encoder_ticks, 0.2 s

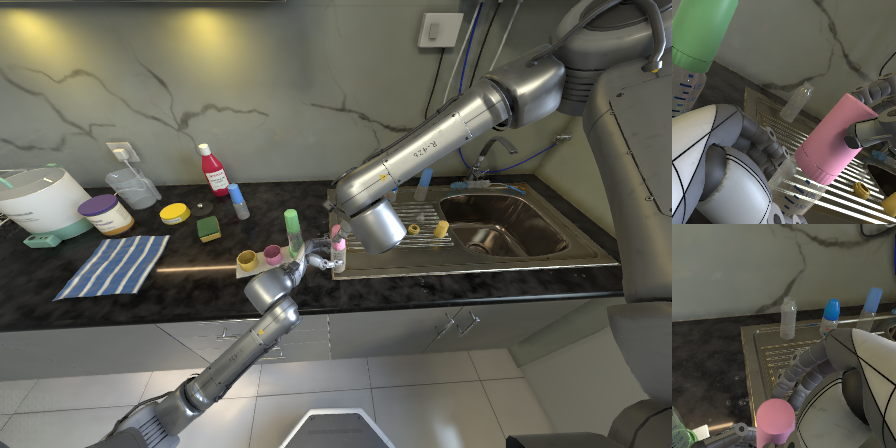R joints 110 41 -109 125 -134 67 -16, 551 -25 1031, 25 46 -85, 87 -48 -1, 39, tips 14 21 133, 27 75 135, 6 76 135, -11 47 61. L joints 8 21 -42 119 1 -37 97, 548 -16 935, 20 -91 -36, -98 -21 -1, 36, tips 14 -24 134, 25 -76 135, 7 -77 135, -11 -76 131. Torso joints 764. Camera 137 -1 1466, 71 -2 -70, -3 -100 0
3305,2512,811,3465,521,2814,1866,39,14,21,133,27,75,135,6,76,135,-11,47,61,2136,2290,1567,3403,2057,1623,3156,36,14,-24,134,25,-76,135,7,-77,135,-11,-76,131,764

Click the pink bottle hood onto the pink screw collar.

3335,2556,811,3462,557,2780,1820,56,13,13,133,26,87,135,7,88,135,-11,46,67,2135,2289,1567,3402,2056,1624,3156,20,16,-50,127,23,-61,132,7,-69,133,-11,-72,130,764
